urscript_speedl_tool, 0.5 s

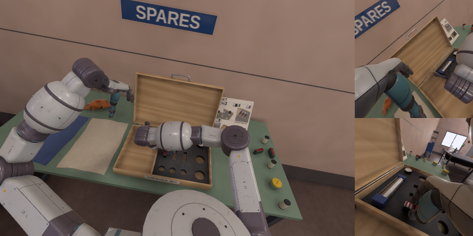R 42 869 642, 6 96 27, 100 -4 -6, 15, tips 22 39 153, 30 74 155, 5 73 154. L -203 547 646, 0 100 1, -44 1 -90, 119, tips 21 14 152, 30 -130 154, 6 -130 154. Base. Camera 928, 9 67 74, 99 -13 0

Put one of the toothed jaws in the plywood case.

speedl(in_tool([0.000, -0.001, 0.006, 0.00, 0.00, 0.00]), a=5) # right
rq_move(227) # right
set_thumb([-0.001, -0.035, 0.010]) # right
set_index([0.001, 0.022, 0.009]) # right
set_middle([-0.002, 0.013, 0.005]) # right
speedl(in_tool([0.000, 0.000, 0.000, 0.00, 0.00, 0.00]), a=5) # left
rq_move(0) # left
set_thumb([0.000, 0.000, 0.000]) # left
set_index([0.000, 0.000, 0.000]) # left
set_middle([0.000, 0.000, 0.000]) # left
set_base([0.000, 0.000, 0.000])
